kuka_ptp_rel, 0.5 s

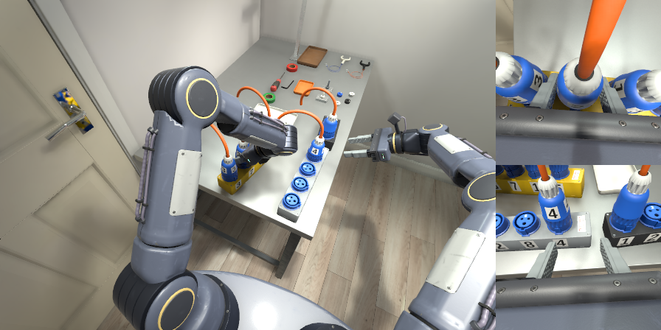R joints 12 62 5 50 34 70 74, 665 -128 117, 12 82 -56, 99 -14 1, 60. L joints -12 49 5 95 -73 71 -46, 529 217 92, 21 63 -75, 95 -32 0, 54. Torso joints 442. Camera 41 24 699, 59 21 -78, 33 -94 0

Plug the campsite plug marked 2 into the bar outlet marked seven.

R: PTP_REL {A1 -0.01, A2 -0.05, A3 0.00, A4 0.03, A5 0.00, A6 0.01, A7 0.01}
L: PTP_REL {A1 0.13, A2 1.13, A3 -0.37, A4 -0.24, A5 -0.26, A6 -0.53, A7 0.36}
L: GRIP(44.3)
